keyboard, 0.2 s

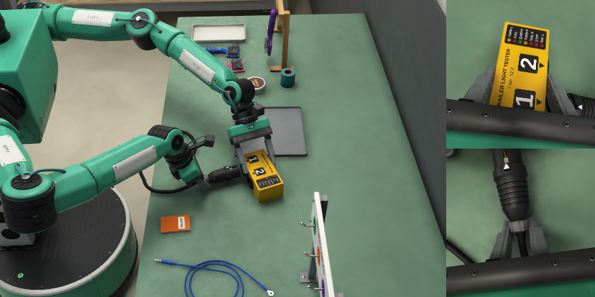R -88 1058 959, 40 91 13, 32 0 -95, 23. L 64 1023 987, 25 71 -66, -95 3 -32, 70. Camera 1075, -2 70 72, 100 3 0

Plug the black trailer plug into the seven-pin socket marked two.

R> a7 r1 s17 x23 L> a3 s1 j1 x10
